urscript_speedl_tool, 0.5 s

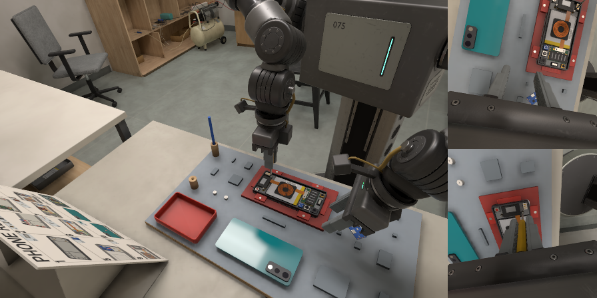R 71 462 475, 1 100 1, 48 -1 88, 14. L 168 451 297, -40 88 25, 54 0 84, 42. Camera 552, -7 65 76, 99 10 0

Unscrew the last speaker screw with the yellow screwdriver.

speedl(in_tool([-0.002, 0.004, 0.000, 0.01, -0.01, 2.22]), a=5) # right
rq_move(255) # right
speedl(in_tool([0.000, 0.000, 0.000, 0.00, 0.00, 0.00]), a=5) # left
rq_move(158) # left
